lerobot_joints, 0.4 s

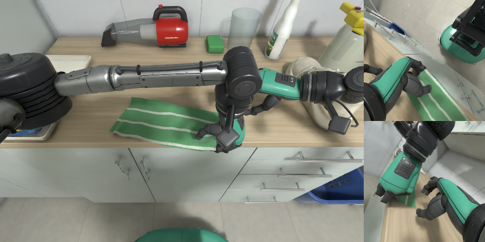R joints 35 78 -40 121 127 -33 -59, 439 -147 958, 20 45 -87, 35 80 50, 49, tips 15 15 124, 23 79 125, 6 79 125, -10 40 66, -21 39 59. L joints 85 9 -86 101 75 -91 -15, 361 -66 905, 22 53 -82, 20 80 57, 32, tips 15 -23 124, 24 -69 126, 6 -70 125, -10 -40 66, -22 -39 60. Torso joints 249. Base. Head 0 46. Camera 131 0 1293, 60 0 -80, 0 -100 0
{"right_j1.pos": 34.7, "right_j2.pos": 77.9, "right_j3.pos": -39.7, "right_j4.pos": 120.6, "right_j5.pos": 127.2, "right_j6.pos": -33.3, "right_j7.pos": -59.4, "right_grip.pos": 51, "right_thumb_x.pos": 14.8, "right_thumb_y.pos": 14.6, "right_thumb_z.pos": 124.3, "right_index_x.pos": 23.4, "right_index_y.pos": 78.7, "right_index_z.pos": 125.2, "right_middle_x.pos": 6.3, "right_middle_y.pos": 79.1, "right_middle_z.pos": 125.5, "right_ring_x.pos": -9.8, "right_ring_y.pos": 40.2, "right_ring_z.pos": 65.9, "right_little_x.pos": -21.4, "right_little_y.pos": 39.0, "right_little_z.pos": 59.5, "left_j1.pos": 84.5, "left_j2.pos": 9.1, "left_j3.pos": -86.0, "left_j4.pos": 101.3, "left_j5.pos": 75.0, "left_j6.pos": -91.2, "left_j7.pos": -15.5, "left_grip.pos": 33, "left_thumb_x.pos": 15.0, "left_thumb_y.pos": -22.8, "left_thumb_z.pos": 124.4, "left_index_x.pos": 23.9, "left_index_y.pos": -68.7, "left_index_z.pos": 125.6, "left_middle_x.pos": 6.5, "left_middle_y.pos": -70.0, "left_middle_z.pos": 125.4, "left_ring_x.pos": -10.0, "left_ring_y.pos": -40.1, "left_ring_z.pos": 65.9, "left_little_x.pos": -21.6, "left_little_y.pos": -39.0, "left_little_z.pos": 59.6, "t1.pos": 248.6, "forward.pos": 0.0, "left.pos": 0.0, "turn_left.pos": 0.0, "pan.pos": 0.1, "tilt.pos": 45.9}

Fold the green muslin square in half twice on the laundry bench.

{"right_j1.pos": 34.7, "right_j2.pos": 77.9, "right_j3.pos": -39.7, "right_j4.pos": 120.6, "right_j5.pos": 127.2, "right_j6.pos": -33.3, "right_j7.pos": -59.4, "right_grip.pos": 51, "right_thumb_x.pos": 14.9, "right_thumb_y.pos": 14.4, "right_thumb_z.pos": 124.3, "right_index_x.pos": 23.4, "right_index_y.pos": 78.1, "right_index_z.pos": 125.2, "right_middle_x.pos": 6.3, "right_middle_y.pos": 79.6, "right_middle_z.pos": 125.4, "right_ring_x.pos": -9.8, "right_ring_y.pos": 40.2, "right_ring_z.pos": 66.0, "right_little_x.pos": -21.1, "right_little_y.pos": 39.1, "right_little_z.pos": 59.6, "left_j1.pos": 84.4, "left_j2.pos": 8.5, "left_j3.pos": -86.2, "left_j4.pos": 100.9, "left_j5.pos": 74.7, "left_j6.pos": -91.0, "left_j7.pos": -15.4, "left_grip.pos": 19, "left_thumb_x.pos": 15.0, "left_thumb_y.pos": -28.4, "left_thumb_z.pos": 124.4, "left_index_x.pos": 23.9, "left_index_y.pos": -61.0, "left_index_z.pos": 125.7, "left_middle_x.pos": 6.5, "left_middle_y.pos": -61.9, "left_middle_z.pos": 125.4, "left_ring_x.pos": -10.0, "left_ring_y.pos": -40.1, "left_ring_z.pos": 66.0, "left_little_x.pos": -21.4, "left_little_y.pos": -39.1, "left_little_z.pos": 59.7, "t1.pos": 248.5, "forward.pos": 0.0, "left.pos": 0.0, "turn_left.pos": 0.0, "pan.pos": 0.1, "tilt.pos": 45.9}
